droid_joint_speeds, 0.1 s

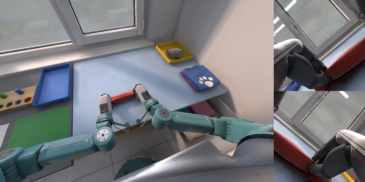R joints 23 39 -56 127 -47 -60 79, 506 -128 751, 68 10 -73, 73 4 68, 5, tips 17 30 124, 22 50 125, 4 50 127. L joints 59 24 -95 117 -39 -91 93, 507 22 750, 67 -8 -74, -74 3 -68, 5, tips 14 -27 125, 21 -47 124, 4 -48 127. Torso joints 164. Base. Head -20 54. Camera 202 -25 1205, 55 -20 -81, -34 -94 0

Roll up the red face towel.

[-0.26, 0.00, -0.08, -0.12, -0.78, 0.06, 0.44, 1.00, 0.000, 0.000, 0.000, 0.000, 0.000, 0.000, 0.000, 0.000, 0.000, -0.13, -0.04, -0.27, -0.15, -0.57, -0.14, 0.22, 1.00, 0.000, 0.000, 0.000, 0.000, 0.000, 0.000, 0.000, 0.000, 0.000, 0.001, 0.000, 0.000, 0.00, 0.00, 0.00]
